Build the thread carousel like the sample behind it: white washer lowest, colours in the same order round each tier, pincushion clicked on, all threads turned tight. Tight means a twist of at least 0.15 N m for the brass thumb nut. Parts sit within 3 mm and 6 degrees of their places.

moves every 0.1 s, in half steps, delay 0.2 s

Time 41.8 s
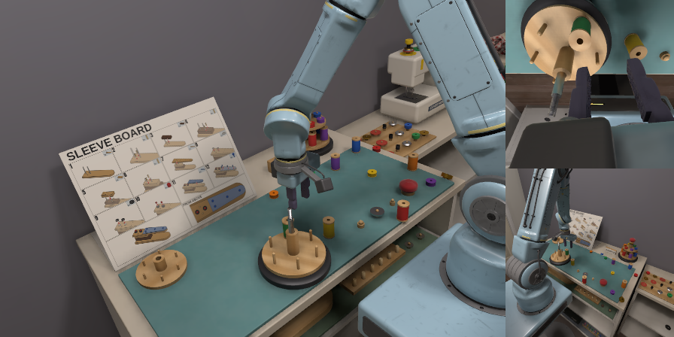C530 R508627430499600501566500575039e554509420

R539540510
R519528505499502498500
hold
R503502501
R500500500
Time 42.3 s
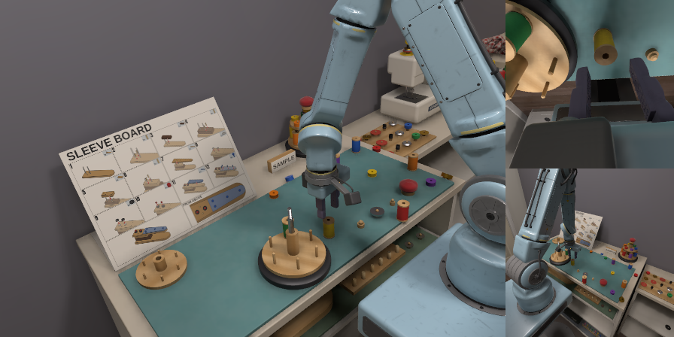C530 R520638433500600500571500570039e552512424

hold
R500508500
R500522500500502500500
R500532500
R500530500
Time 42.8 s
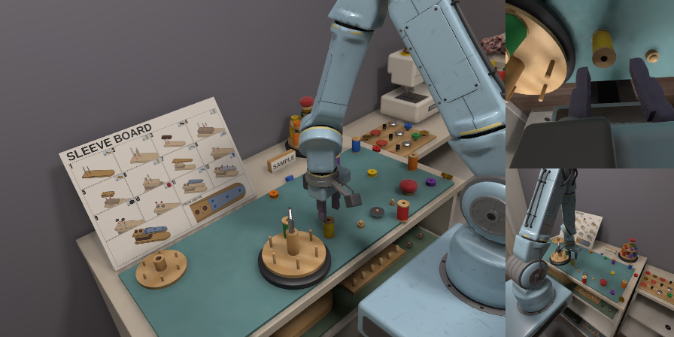C530 R520641433500600500572500570039e550513425

R503524501
R503522503
R501518502
R501508502
hold
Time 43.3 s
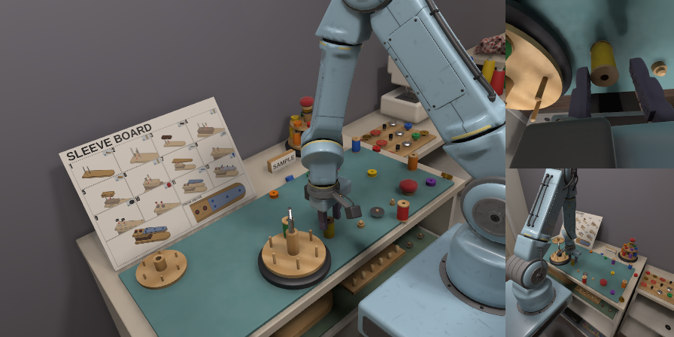C530 R520647434500600500572500570039e543517427

hold
R500500500503500501461
hold
R497500499500500500500
hold
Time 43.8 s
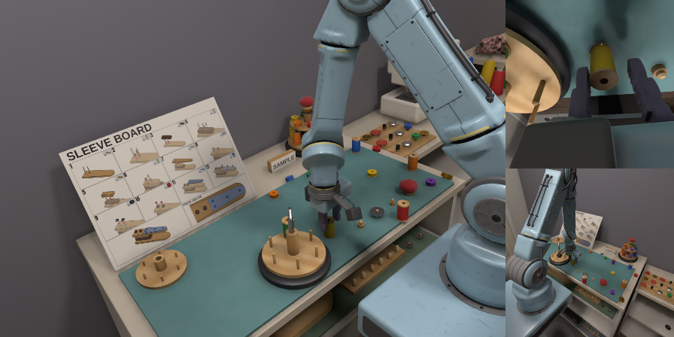C530 R521647433499600501572500570027e542517425

hold
hold
hold
hold
R500482500
R495462498e543476499
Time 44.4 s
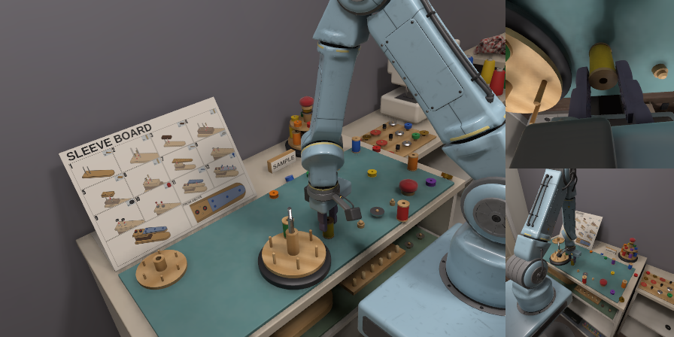C530 R520647434499600501572500570026e542517426

R482442493
R464432487
R449426478
R442428475
R434432471
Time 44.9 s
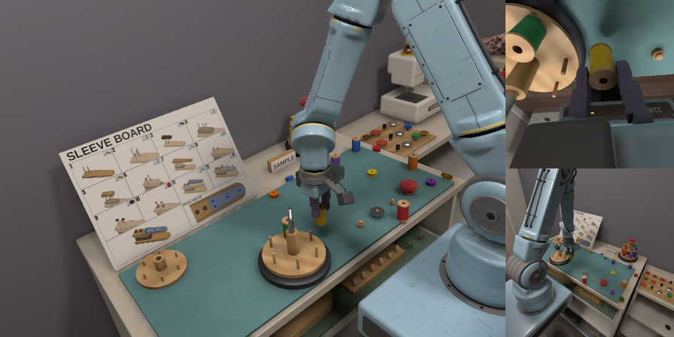C530 R513631431499600501572500569026e554510421

R429438469
R423450467
R423470467
R432512472
R450552480
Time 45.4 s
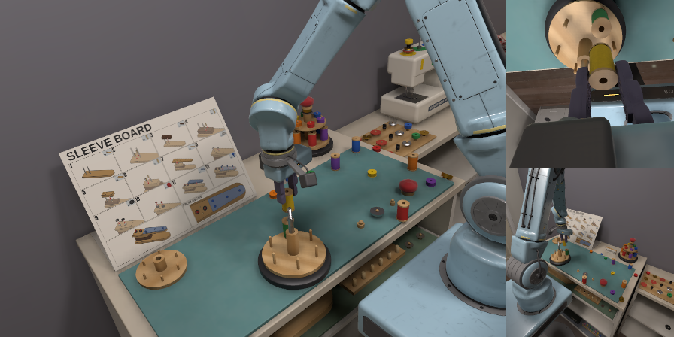C530 R494616422499600501572500570026e552508414

R472562490501498502500
R490550496
R499526498
hold
hold
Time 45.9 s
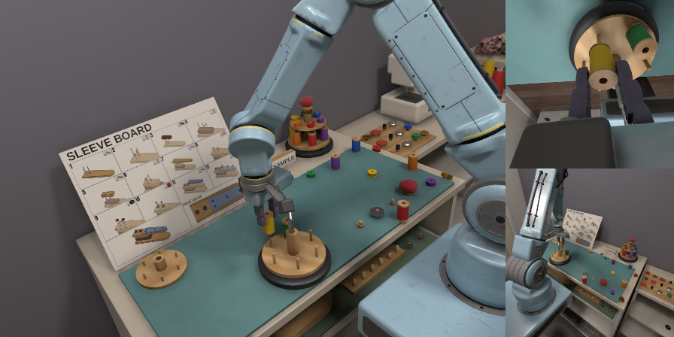C530 R487628419499600501571500570026e540515417

hold
R500510500
R500516500
R500518500
R501518502
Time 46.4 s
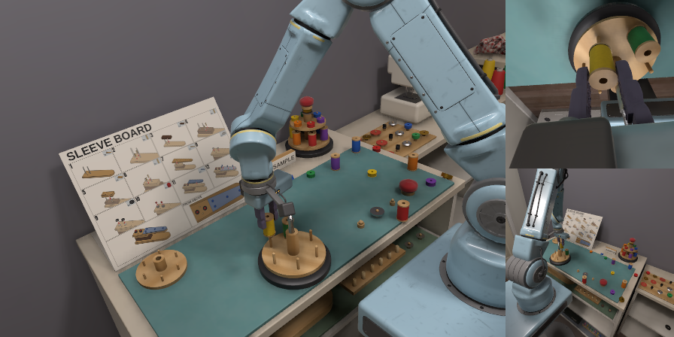C530 R487630419499600501571500570026e539515417

R501524502
R500532500
R499532498
R500526500
R500514500
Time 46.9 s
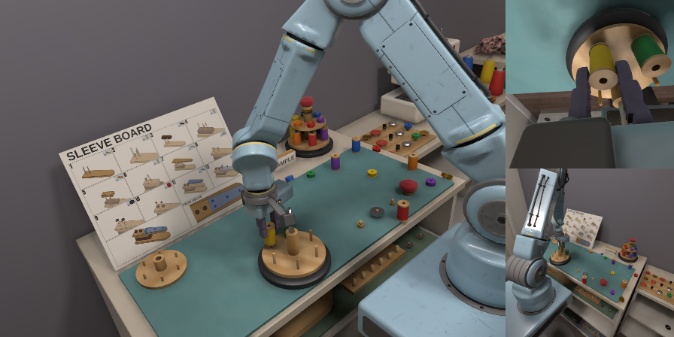C530 R487637419499600501571500570026e534519419

hold
hold
hold
hold
R500500500500500500510
R500500500500500500507
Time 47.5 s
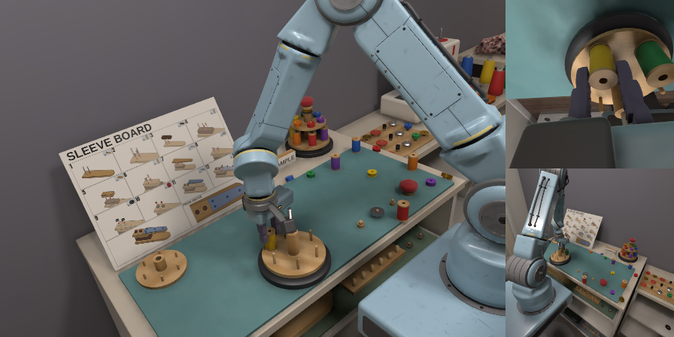C530 R487639419499600501571500570026e533520419

hold
hold
R500490500
R499474498
R498454496
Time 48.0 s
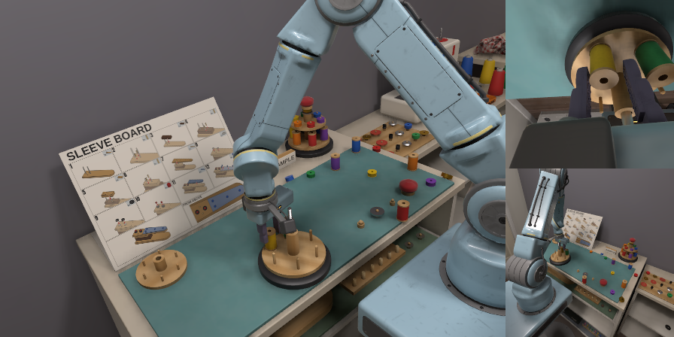C530 R487639419499600501571500570033e533519419

R498436496
R509438516500502500506
R528456545e553478517
R545478572498502501500
R553494586
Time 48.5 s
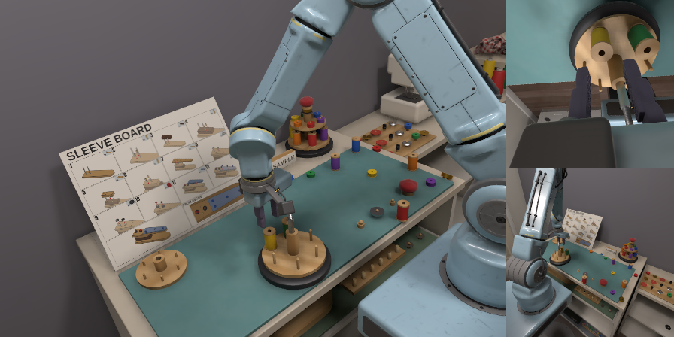C530 R488625421499600501572500570035e544512418

R555502590500504500500
R558506593
R558508591499504498500
R558510591
R557510593500504500500
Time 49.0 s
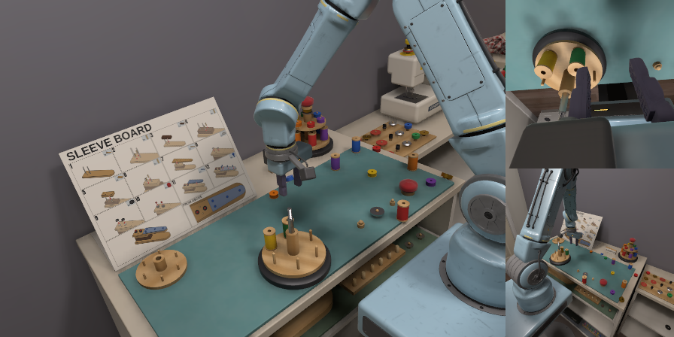C530 R503624445499600501573501568039e556512428

R558510591
R558510591500504500500
R558510591
R558510591502504499500
R558512591502504499500e539526547
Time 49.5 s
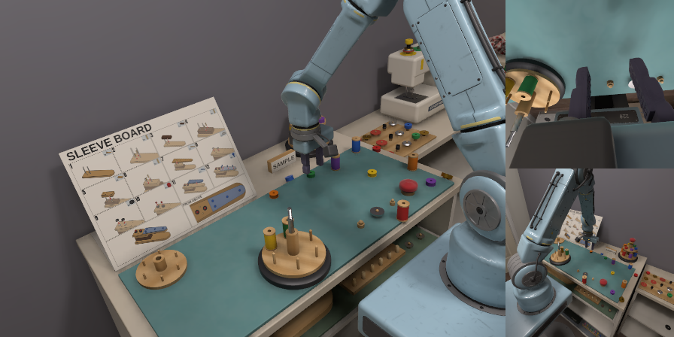C530 R519627470499600500576501565039e566516439

R557512593500504500500
R558512593
R555512590500504500500
R558512591
R557514589500504500500
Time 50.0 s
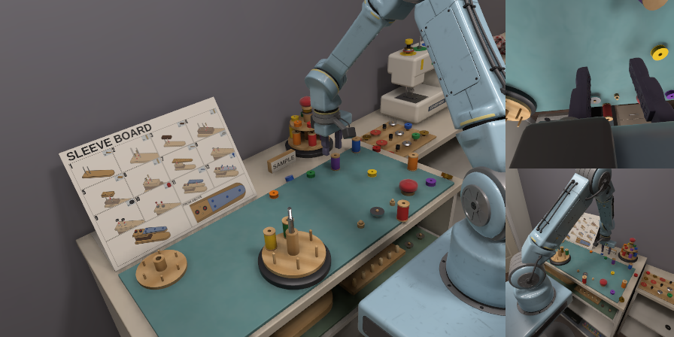C530 R534630495499600500578500563039e576524452

R557514589
R555514590500504500500
R555516590
R550520577502502499500
R537522558502502499500
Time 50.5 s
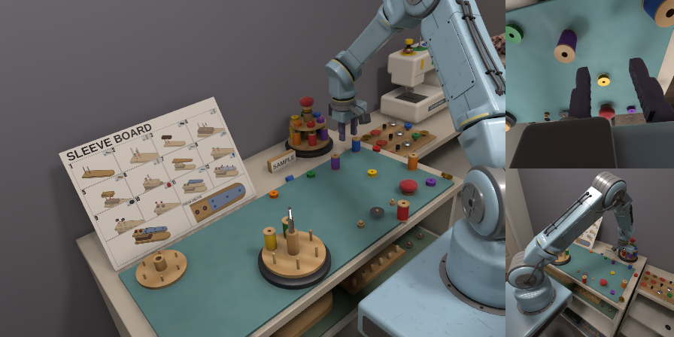C530 R550633519499600500580501560039e584536463

R521516535
R508508514
hold
hold
hold
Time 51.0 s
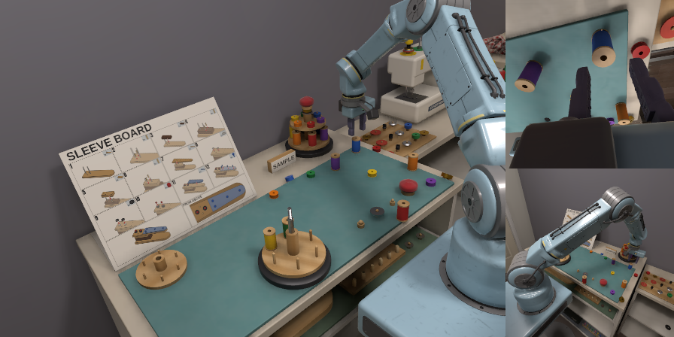C530 R557637530499600500580500560039e586542467

R497514499
R497530499
R500534500
R503528501
R503522503e508516510
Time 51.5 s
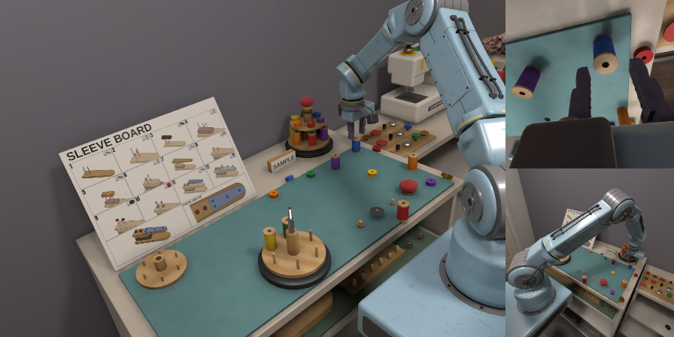C530 R557642530500600501580500560039e585544469

R503520503
R503512501
hold
hold
R500500500500500500461
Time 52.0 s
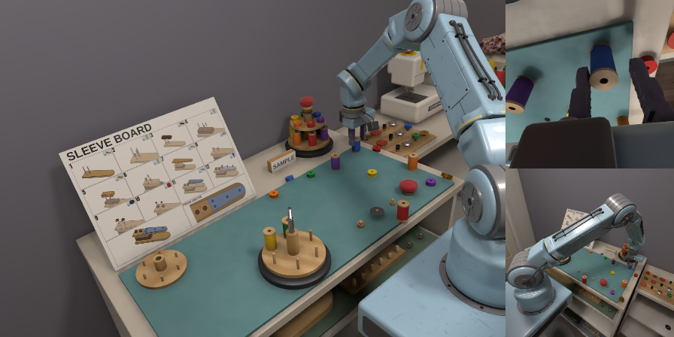C530 R557646530500600501580500560039e586547471

hold
hold
hold
hold
hold
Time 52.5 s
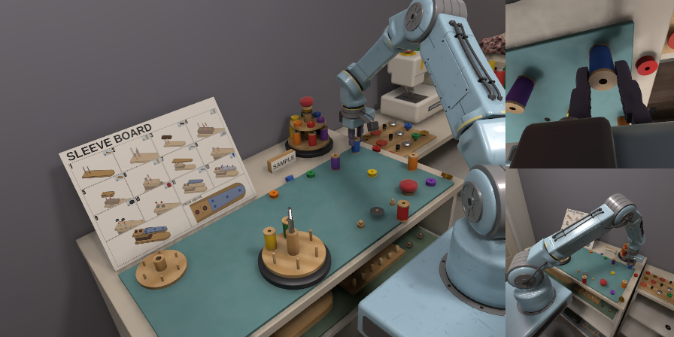C530 R557646530500600501580500560024e586547471

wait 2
R499482498
R499462492
R493456464
R487462432
R480470411
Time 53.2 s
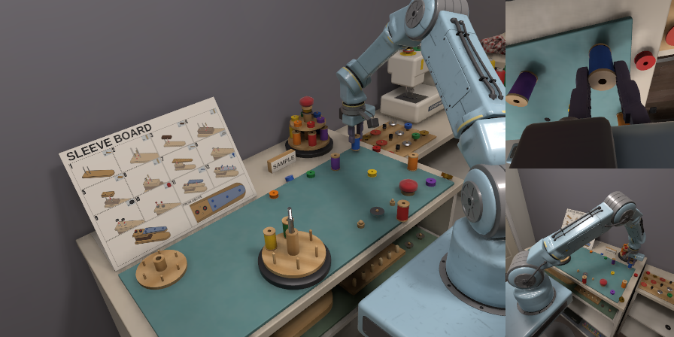C530 R557641529499600501580500559024e586541467

R476476402
R472480397
R469480400
R467484401
R464486400
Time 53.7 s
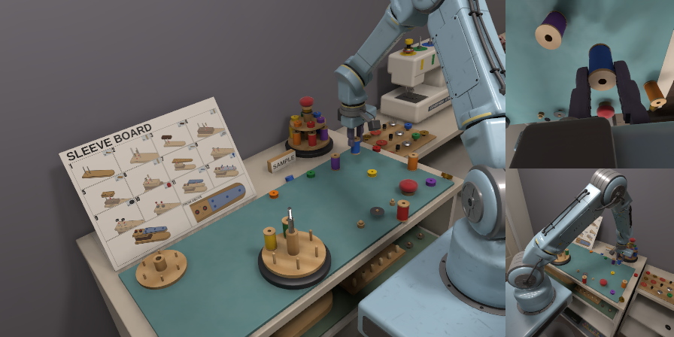C530 R551634504499600501580500560024e583524453

R463486401
R461486402
R459488402
R457488403e476472454
R453488405
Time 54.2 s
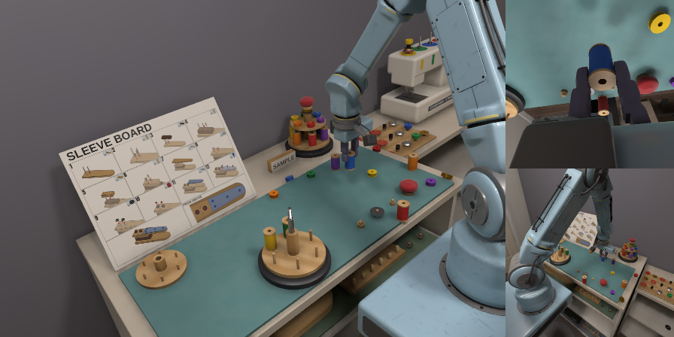C530 R540630477499600501580500560024e575514439

R452490405
R449492404
R449492404
R448492407
R444494408
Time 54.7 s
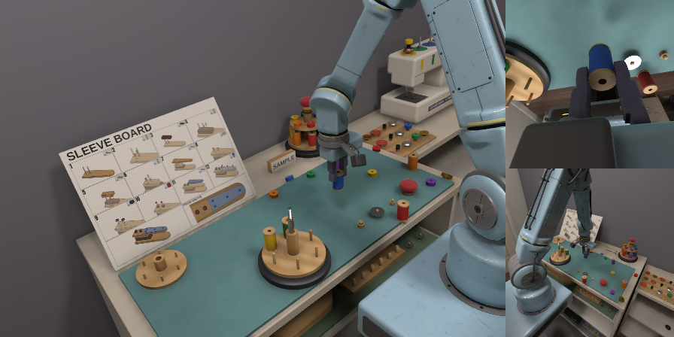C530 R527628450499600501580500560024e566508426

R442496414
R444500419
R455506434
R468512455
R483508479
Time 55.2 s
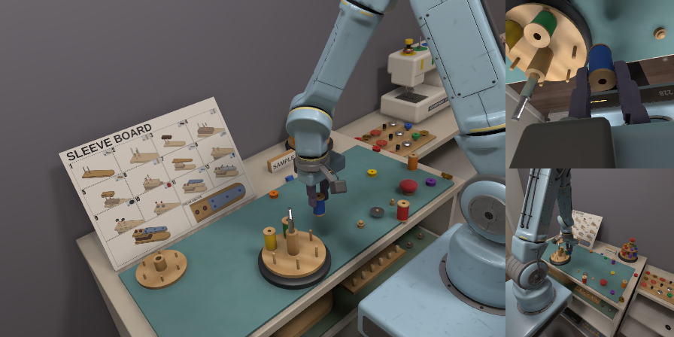C530 R512627426499600500580500560024e555507416

R492502492
R500500500501500502500
hold
R500500500
R500500500
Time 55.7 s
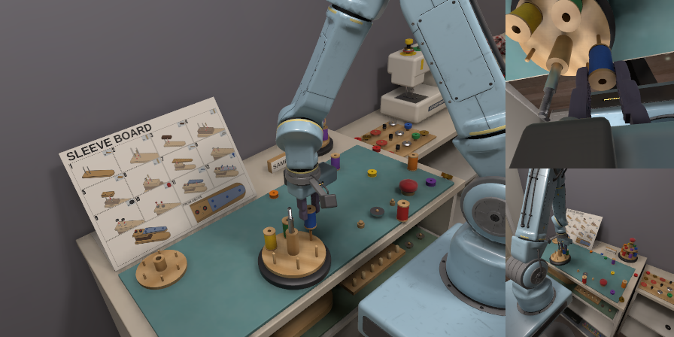C530 R509628422499600500580501560024e552508415

R500508500
R500516500
R500518500
R500518500
R500524500
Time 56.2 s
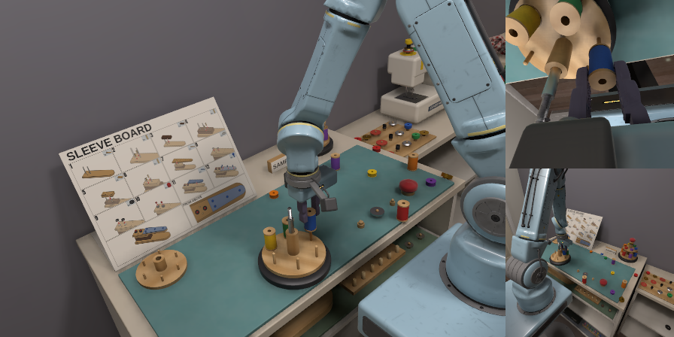C530 R509631422499600501580501560024e550509416

R500532500
R500532500
R500526500
R500514500
hold
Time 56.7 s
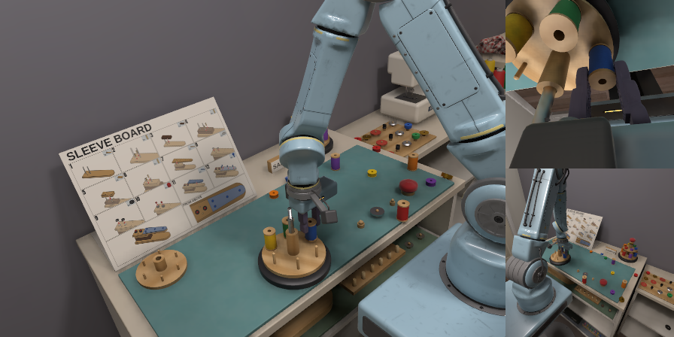C530 R509638422499600500580501560024e543513418

R500500500
hold
R500500500500500500510
R500500500500500500509
hold
hold
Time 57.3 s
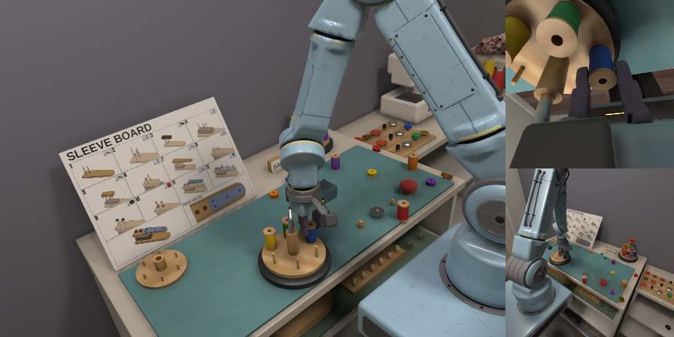C530 R509639422498600501580501560033e543513418

R500496500
R499480498
R497462499
R499444498
R503434503500500500506e562470487
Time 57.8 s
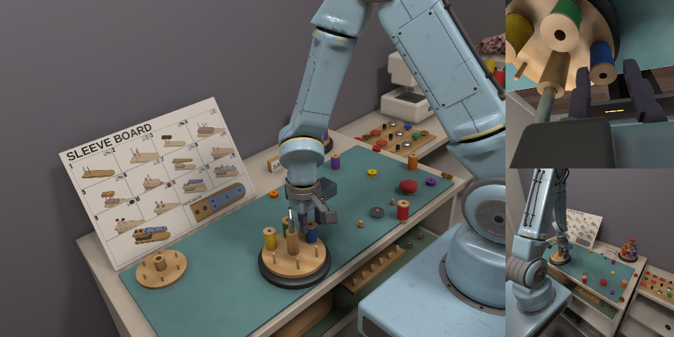C530 R509635422499600501580501560033e546511416

R528446525
R554470551
R572490567
R579502573
R580508573
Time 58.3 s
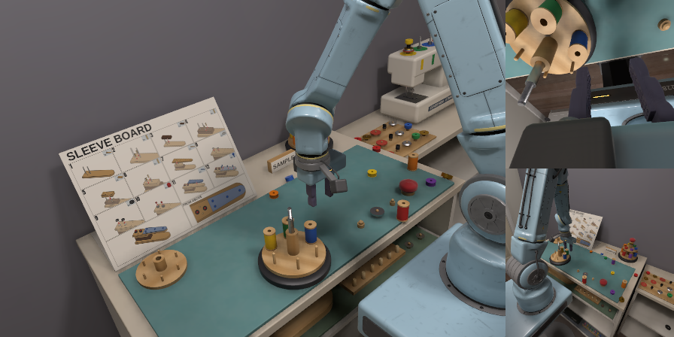C530 R519623431498600501580501560039e563505416

R581510574
R579510575
R579512575
R579512573499500498500
R579514573
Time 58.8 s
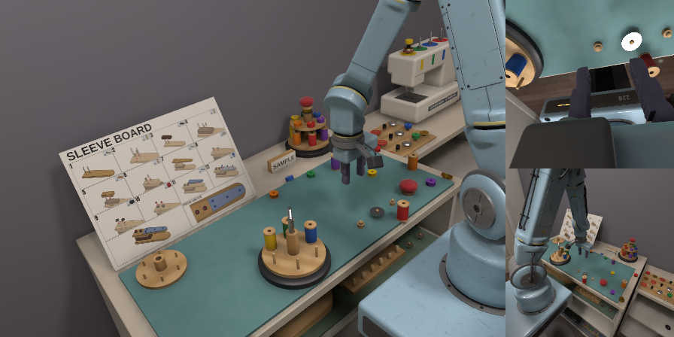C530 R541626452499600501580501560039e575506424

R579514573
R581514574
R581514574e555520538
R579514575e557524539
R579514575
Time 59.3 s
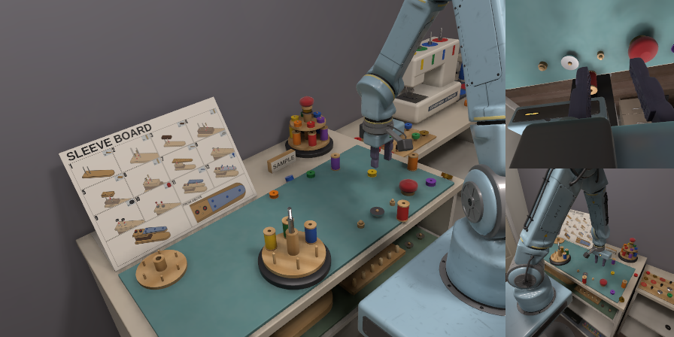C530 R562630472499600500580500560039e588510435

R578516571
R578518571
R574520569
R558522556
R540522538
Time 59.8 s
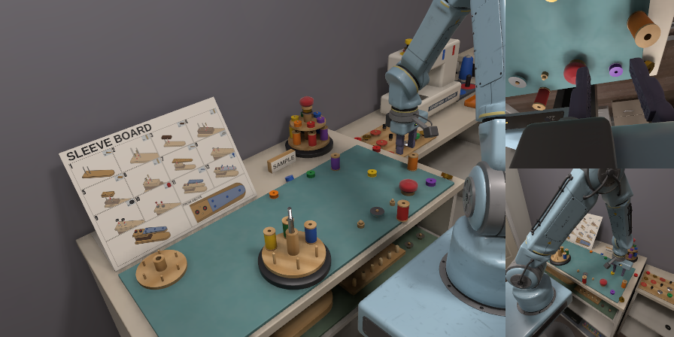C530 R586635493500600500580500560039e602519445

R519514518
R507504506
hold
hold
R497516499
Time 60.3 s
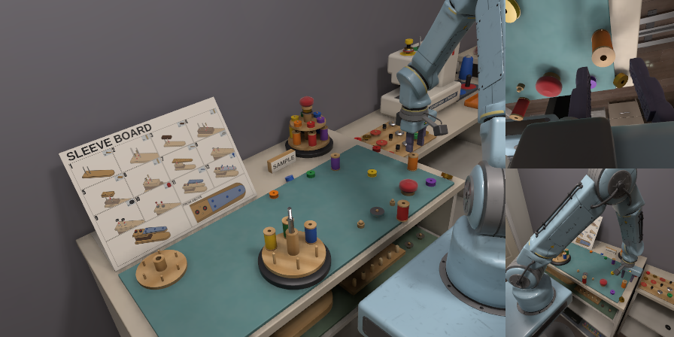C530 R590637497500600500580500560039e605522448

R499530498502498499500
R500534500
R502528499
R503524501
R503520503
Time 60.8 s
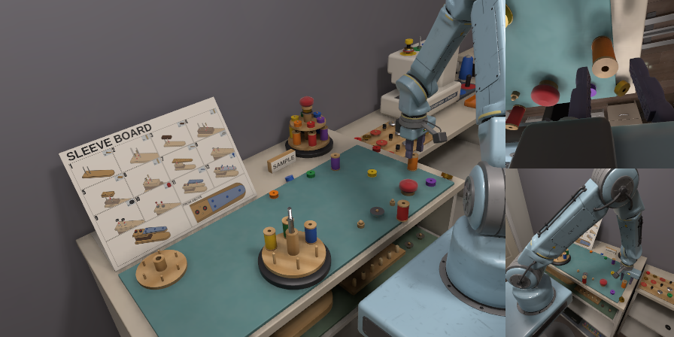C530 R590644497500600501580499560039e604525452

R501512502
hold
hold
R500498500500500500461
R500500500
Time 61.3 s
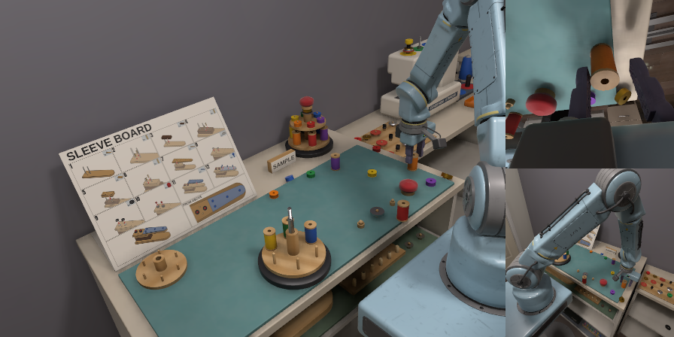C530 R590647497500600501580499560039e604527454

hold
hold
hold
hold
hold
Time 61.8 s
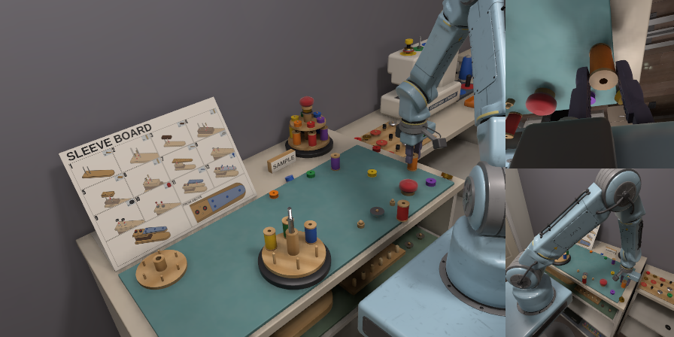C530 R590647497500600501580499560026e604527454

hold
R500480500
R496462500
R471454499500498500500
R444458495500494500500
R418462491500490500500
R404464484500488500500e457482486
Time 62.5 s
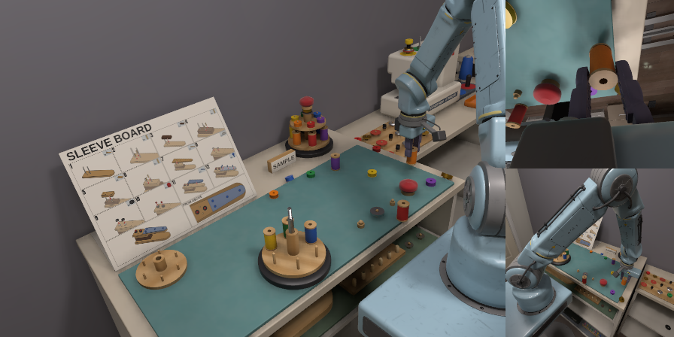C530 R586639497500600501579499561026e601522449

R397468478498486501500
R401472472498486501500
R401472466500486500500
R401472461500488500500
R403474456500488500500
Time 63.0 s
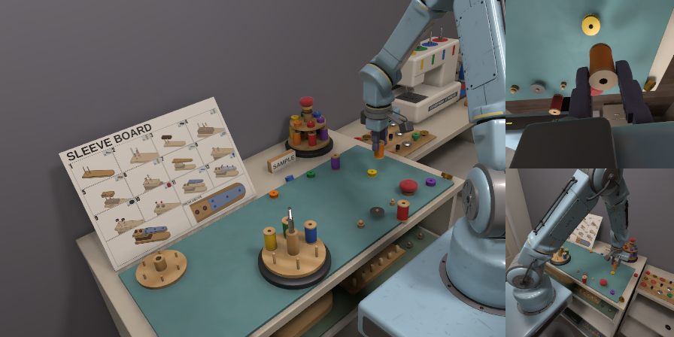C530 R560630491500600501571500570026e588517445

R406474451500486500500
R410476445500486500500
R412476441498486501500
R415478438498486501500
R417478433501486502500
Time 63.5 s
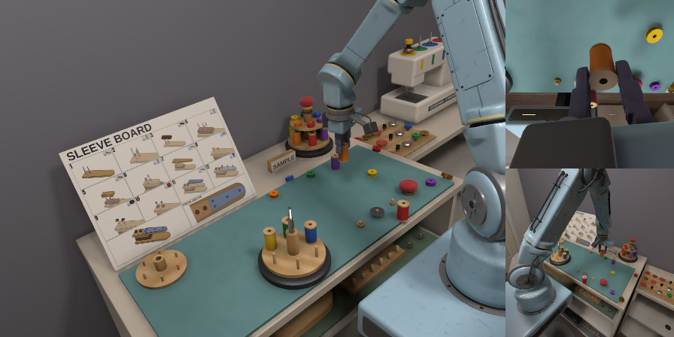C530 R534623478500600501562499578026e575513438

R423478426501488502500e467488473
R428482422500488500500e470492476
R431484418498486501500e467492473
R434486415498486501500e465492469
R441488412500488500500e467492468
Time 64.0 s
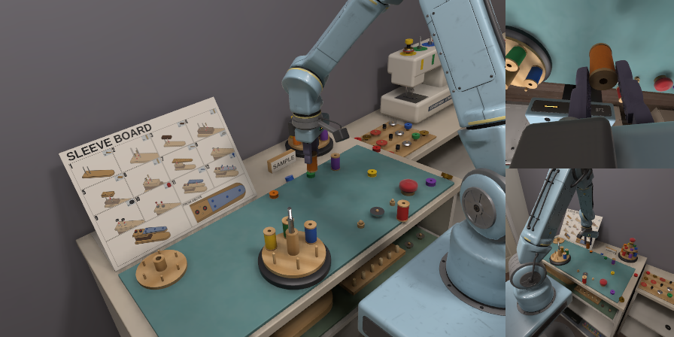C530 R512617458499600501551500586026e566510430

R444492408500486500500
R448494402500486500500
R454498400500486500500
R463506401498488501500
R467516401498488501500
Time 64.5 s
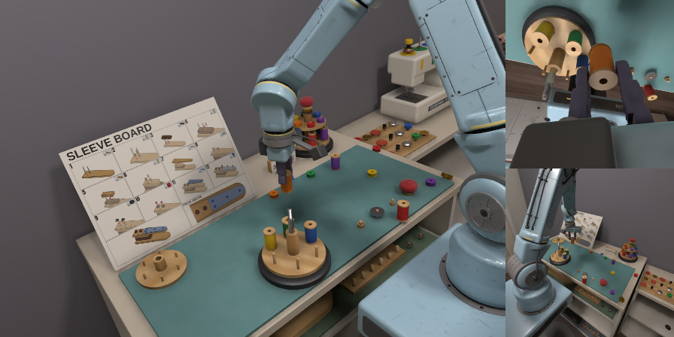C530 R497615432499600500540500592026e556509421

R472532403500486500500
R481546415500486500500
R490554441500490500500
R497548471
R498528490498498501500
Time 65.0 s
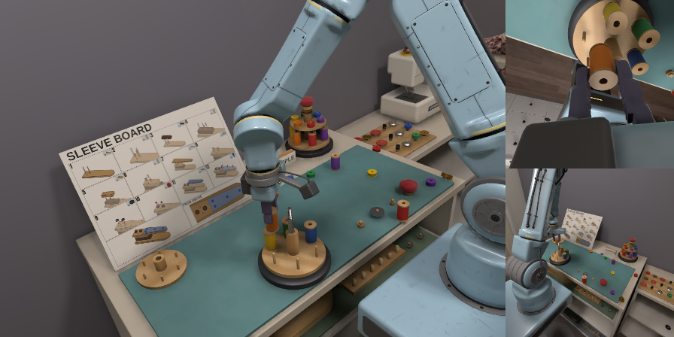C530 R490623407499600500529500596026e543512415

hold
hold
hold
R501508502
R501516502
